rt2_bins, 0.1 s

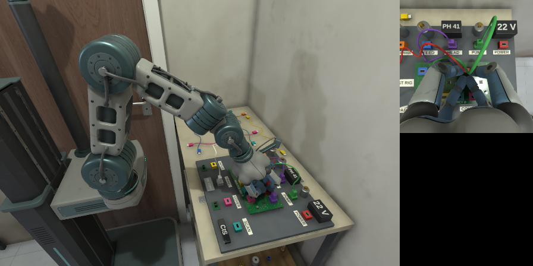R 558 -200 54, 48 -2 -88, -63 -71 -33, 11, tips 0 -20 157, 18 0 157, 0 9 153, -9 0 153. Base. Camera 295 -598 562, 14 82 -56, 98 -20 -5

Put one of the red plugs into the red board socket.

0 128 128 128 128 128 140 255 128 128 128 128 128 128 128 128 128 128 128 128 128 128 128
